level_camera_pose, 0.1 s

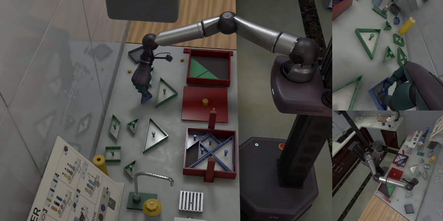R -103 1297 1213, 0 100 0, -38 0 -92, 2, tips 15 35 124, 16 60 125, 7 44 65, -9 41 57, -21 40 52. Base. Camera 1363, 0 76 65, 100 0 0
R474824553500600500462500408002t500500500i500500500m500500500r500500500l500500500 B500500500

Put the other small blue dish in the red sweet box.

R479810556500600500454500411000t501509498i501492498m500500498r500500499
